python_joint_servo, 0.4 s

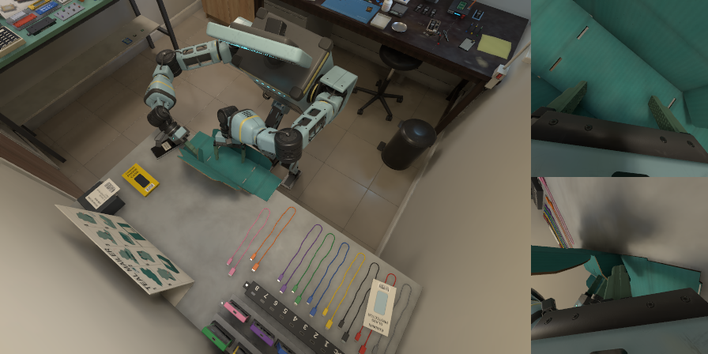R joints 113 46 -83 91 -56 61 -150, 555 -122 897, -5 75 -66, 4 -66 -75, 0. L joints 132 7 -103 106 -104 93 -51, 476 9 868, 39 23 -89, 50 -87 0, 109. Torso joints 340. Base. Camera 840 504 1883, -34 -27 -90, -61 79 -1
right.servo_j([1.968, 0.805, -1.456, 1.585, -0.970, 1.062, -2.619])
right.gripper.move(0.000)
left.servo_j([2.300, 0.117, -1.798, 1.855, -1.824, 1.624, -0.883])
left.gripper.move(0.109)
torso.move(0.340)
base.move(0.000, 0.000, 0.000)

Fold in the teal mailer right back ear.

right.servo_j([2.001, 0.719, -1.509, 1.675, -1.040, 0.937, -2.463])
left.servo_j([2.286, 0.109, -1.813, 1.831, -1.814, 1.621, -0.907])
left.gripper.move(0.110)
torso.move(0.339)
